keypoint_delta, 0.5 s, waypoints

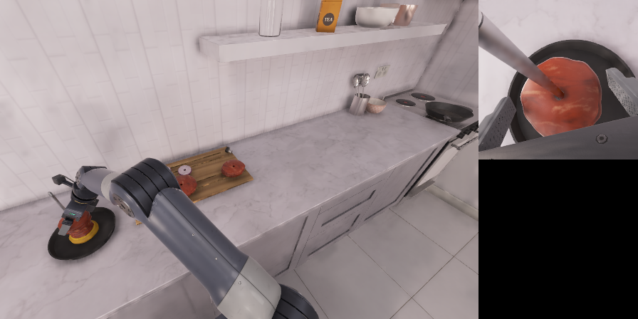R -577 591 406, -63 77 -8, -12 1 99, 105. Base. Camera 701, 0 63 77, 100 0 0

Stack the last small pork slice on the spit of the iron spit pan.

R552447521499501498497498507 B500500500
